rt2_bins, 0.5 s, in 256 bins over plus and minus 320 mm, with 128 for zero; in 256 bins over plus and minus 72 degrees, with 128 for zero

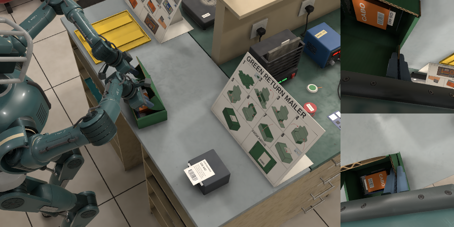R 520 -93 989, 55 -3 -84, -8 -100 -2, 2. L 521 80 992, 56 2 -83, -7 100 -3, 2. Base. Camera 247 -1022 2278, 21 54 -82, 93 -38 -1

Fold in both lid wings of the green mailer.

0 120 128 117 125 89 133 255 120 129 117 131 89 123 255 128 128 128
